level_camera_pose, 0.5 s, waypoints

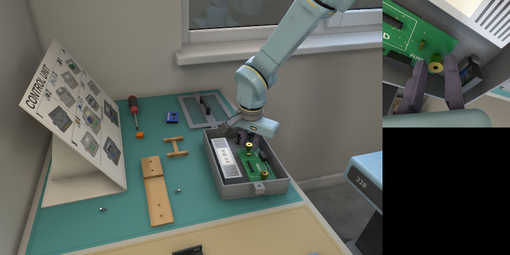R 155 451 588, 0 100 0, -80 1 60, 24. Base. Camera 495, 0 57 82, 100 -1 0
R539613397500600500420501560024 B500500500

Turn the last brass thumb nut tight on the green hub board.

R539613394500600500410500457024
